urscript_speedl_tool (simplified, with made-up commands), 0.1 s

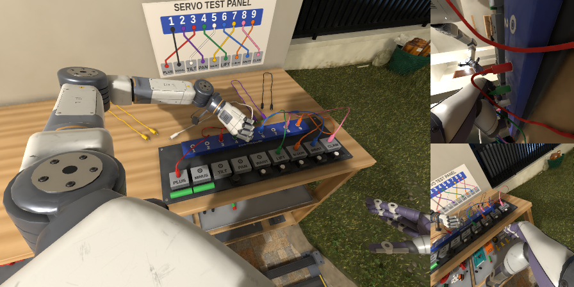R 351 418 120, -76 53 37, 51 15 85, 96, tips 15 -12 123, 21 106 124, 4 106 125, -13 107 122, -28 104 102. L 129 478 458, 81 55 20, -25 2 97, 9, tips 17 -29 107, 18 -65 107, 6 -43 72, -10 -41 63, -22 -39 56. Base. Head 40 50. Camera 524, 0 77 64, 100 0 0

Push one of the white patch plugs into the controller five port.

right: speedl(in_tool([0.000, 0.000, 0.000, 0.00, 0.00, 0.00]), a=5)
right: rq_move(0)
right: set_thumb([0.000, 0.000, 0.000])
right: set_index([0.000, 0.000, 0.000])
right: set_middle([0.000, 0.000, 0.000])
right: set_ring([0.000, 0.000, 0.000])
right: set_little([0.000, 0.000, 0.000])
left: speedl(in_tool([0.000, 0.000, 0.000, 0.00, 0.00, 0.00]), a=5)
left: rq_move(225)
left: set_thumb([0.000, 0.000, 0.000])
left: set_index([0.000, 0.000, 0.000])
left: set_middle([0.000, 0.000, 0.000])
left: set_ring([0.000, 0.000, 0.000])
left: set_little([-0.003, -0.001, 0.014])
set_base([0.000, 0.000, 0.00])
set_head([0.00, 0.00])
